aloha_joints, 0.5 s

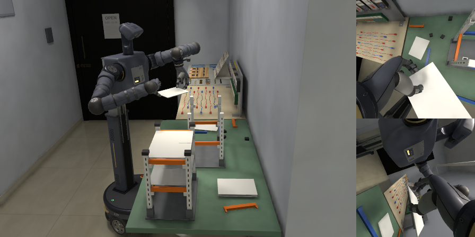R joints 52 60 -47 115 147 -74 -103, 355 -111 341, 1 74 -68, -73 47 50, 40, tips 15 19 124, 24 74 125, 7 74 125, -10 40 66, -21 39 60. L joints 108 26 -89 111 103 -100 157, 428 42 341, -11 -45 -89, -28 -84 46, 40, tips 15 -19 125, 23 -75 126, 7 -75 125, -10 -40 66, -22 -39 60. Torso joints 770. Base. Camera 1489 -1688 903, -50 79 -36, 85 52 -4
[1.878, 0.461, -1.556, 1.932, 1.791, -1.753, 2.741, 0.42, 0.015, -0.019, 0.125, 0.023, -0.075, 0.126, 0.007, -0.075, 0.125, -0.010, -0.040, 0.066, -0.022, -0.039, 0.060, 0.909, 1.041, -0.823, 2.014, 2.573, -1.298, -1.799, 0.42, 0.015, 0.019, 0.124, 0.024, 0.074, 0.125, 0.007, 0.074, 0.125, -0.010, 0.040, 0.066, -0.021, 0.039, 0.060, 0.770, 0.000, 0.000, 0.000]

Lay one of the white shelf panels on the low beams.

[1.879, 0.451, -1.552, 1.930, 1.795, -1.747, 2.746, 0.26, 0.015, -0.019, 0.124, 0.023, -0.068, 0.125, 0.006, -0.069, 0.124, -0.010, -0.040, 0.066, -0.021, -0.039, 0.060, 0.906, 1.038, -0.822, 2.012, 2.576, -1.300, -1.808, 0.39, 0.008, 0.021, 0.123, 0.024, 0.074, 0.125, 0.007, 0.075, 0.125, -0.010, 0.040, 0.066, -0.021, 0.039, 0.060, 0.770, 0.000, 0.000, -0.035]
